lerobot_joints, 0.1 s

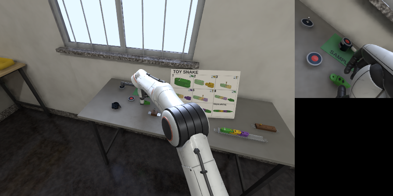R joints -40 48 60 -42 49 36, 726 482 40, 1 0 -100, 99 13 1, 20, tips 24 37 155, 24 96 156, 9 61 106, -14 57 94, -30 55 85. Torso joints 360. Base. Camera 22 189 677, 73 28 -63, 36 -93 0
{"j1.pos": -39.7, "j2.pos": 48.4, "j3.pos": 60.4, "j4.pos": -41.7, "j5.pos": 48.7, "j6.pos": 36.2, "grip.pos": 15, "thumb_x.pos": 23.9, "thumb_y.pos": 37.4, "thumb_z.pos": 154.8, "index_x.pos": 24.4, "index_y.pos": 95.8, "index_z.pos": 156.0, "middle_x.pos": 8.7, "middle_y.pos": 61.4, "middle_z.pos": 105.6, "ring_x.pos": -14.1, "ring_y.pos": 56.9, "ring_z.pos": 94.0, "little_x.pos": -30.0, "little_y.pos": 55.5, "little_z.pos": 84.7, "t1.pos": 359.7, "forward.pos": 0.0, "left.pos": 0.0, "turn_left.pos": 0.0}

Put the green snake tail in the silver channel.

{"j1.pos": -39.4, "j2.pos": 49.5, "j3.pos": 59.6, "j4.pos": -41.6, "j5.pos": 48.2, "j6.pos": 36.3, "grip.pos": 15, "thumb_x.pos": 23.4, "thumb_y.pos": 37.5, "thumb_z.pos": 154.4, "index_x.pos": 24.4, "index_y.pos": 95.8, "index_z.pos": 155.9, "middle_x.pos": 8.7, "middle_y.pos": 61.4, "middle_z.pos": 105.7, "ring_x.pos": -14.2, "ring_y.pos": 57.4, "ring_z.pos": 93.3, "little_x.pos": -29.5, "little_y.pos": 55.5, "little_z.pos": 84.7, "t1.pos": 359.7, "forward.pos": 0.1, "left.pos": -0.1, "turn_left.pos": 0.0}
